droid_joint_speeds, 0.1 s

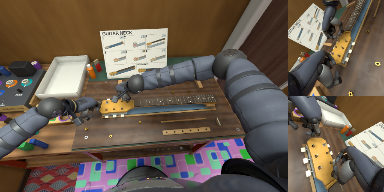R joints 81 20 -108 97 44 -48 63, 522 38 932, -1 0 -100, 81 59 -1, 3, tips 18 33 107, 19 58 108, 6 45 64, -10 42 57, -22 41 52. L joints 27 56 -46 119 51 -56 9, 455 190 930, 0 0 -100, -75 66 0, 13, tips 18 -27 107, 17 -67 108, 7 -44 74, -10 -40 64, -22 -40 58. Torso joints 789. Base. Head -9 54. Camera 123 -10 1492, 58 -9 -81, -16 -99 0

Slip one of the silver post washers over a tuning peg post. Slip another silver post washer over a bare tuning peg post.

[-0.03, -0.11, 0.02, -0.13, 0.02, 0.00, -0.03, 1.00, 0.000, 0.000, 0.000, 0.000, 0.000, 0.000, 0.000, 0.000, 0.000, 0.000, 0.000, 0.000, 0.000, 0.000, 0.000, -0.56, 0.85, 0.07, 0.34, 0.34, 0.78, -0.40, 0.86, 0.000, 0.000, 0.000, 0.000, 0.000, 0.000, 0.000, 0.000, 0.000, 0.000, 0.000, 0.000, 0.000, 0.000, 0.000, 0.000, 0.000, 0.000, 0.00, 0.00, 0.00]
